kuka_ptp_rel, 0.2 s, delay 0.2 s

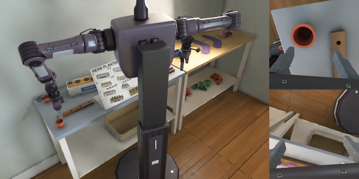R joints 68 100 -92 127 -69 -11 71, 277 -400 199, 0 0 -100, -70 72 0, 110. L joints 67 109 -117 108 -40 -7 1, 180 518 94, 0 0 -100, 99 12 0, 74. Torso joints 872. Base. Camera -915 315 985, 78 -21 -59, -29 -96 -4

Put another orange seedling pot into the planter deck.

R: PTP_REL {A1 0.00, A2 0.09, A3 -0.02, A4 0.06, A5 0.05, A6 -0.01, A7 -0.04}
L: PTP_REL {A1 -0.35, A2 0.12, A3 -0.67, A4 -0.52, A5 1.05, A6 0.41, A7 -0.60}
